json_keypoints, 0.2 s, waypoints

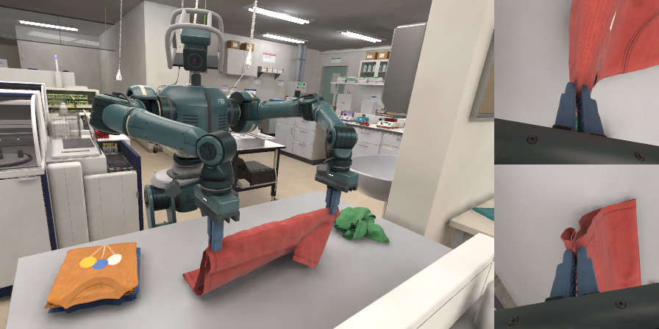R 601 -205 966, 0 1 -100, -100 0 0, 4. L 599 173 967, 1 0 -100, -100 1 -1, 4. Base. Camera 1056 -455 1292, -79 55 -27, 56 83 6
{"right": {"points": [600.1, -206.7, 1086.3, 612.5, -205.1, 966.4, 588.5, -205.0, 966.3]}, "left": {"points": [597.7, 173.1, 1086.9, 586.4, 173.2, 966.8, 610.9, 173.0, 967.0]}, "base": [0.0, 0.0, 0.000]}

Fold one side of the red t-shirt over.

{"right": {"points": [600.3, -206.6, 1089.8, 613.8, -205.2, 969.8, 587.6, -205.1, 969.7]}, "left": {"points": [597.8, 173.0, 1090.2, 585.7, 173.1, 970.1, 611.5, 172.9, 970.3]}, "base": [-0.1, 0.0, 0.000]}
